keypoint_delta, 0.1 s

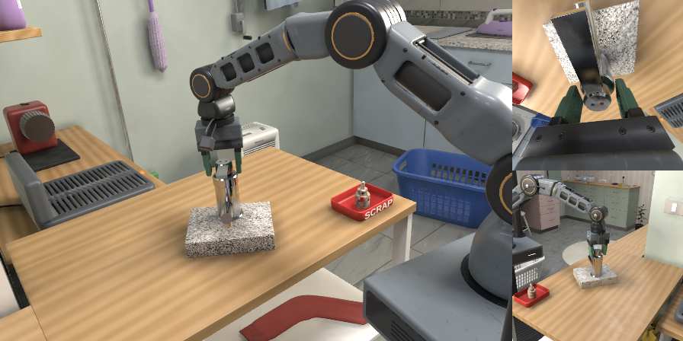R -103 383 871, 0 100 0, -100 0 -4, 54. Camera 546, -3 42 91, 100 8 0

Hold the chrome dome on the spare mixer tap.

R500501500500500500500500500
